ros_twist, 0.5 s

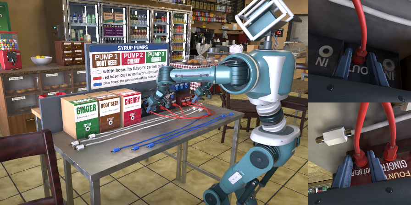R 631 -257 839, 58 1 -81, 0 100 0, 28. L 651 187 844, 57 -1 -82, 0 100 -2, 28. Base. Camera -480 1197 1326, 71 -65 -27, -68 -74 2

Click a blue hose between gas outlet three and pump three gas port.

right_twist: {linear: {x: -0.036, y: 0.008, z: 0.070}, angular: {x: 0.00, y: 0.00, z: -0.14}}
right_gripper: {position: 0.028}
left_twist: {linear: {x: -0.049, y: 0.022, z: 0.071}, angular: {x: 0.00, y: 0.00, z: 0.15}}
left_gripper: {position: 0.028}
cmd_vel: {linear: {x: 0.000, y: 0.000}, angular: {z: 0.000}}
